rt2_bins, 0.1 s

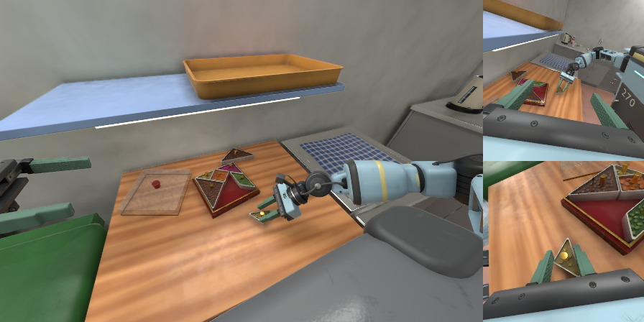R 405 -224 46, 25 70 -67, 94 -34 0, 39. L 427 149 343, 5 -97 -22, -100 -6 5, 110. Base. Camera 152 -34 544, 70 -31 -65, -40 -92 0

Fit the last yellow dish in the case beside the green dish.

0 128 128 127 128 128 128 164 128 128 128 128 128 128 0 128 128 128
